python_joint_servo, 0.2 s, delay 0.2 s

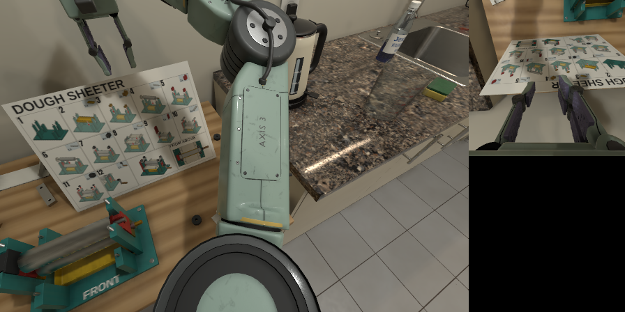R joints 10 115 -70 74 -69 115 -132, 671 276 1114, -1 0 -100, -42 91 0, 42. Torso joints 617. Base. Head 2 52. Camera 231 2 1339, 62 2 -79, 3 -100 0
arm.servo_j([0.166, 2.002, -1.214, 1.285, -1.209, 2.013, -2.298])
arm.gripper.move(0.042)
torso.move(0.617)
base.move(0.000, 0.000, 0.000)
head.move(0.027, 0.907)

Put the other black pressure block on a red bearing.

arm.servo_j([0.112, 1.991, -1.322, 0.973, -1.335, 2.003, -2.600])
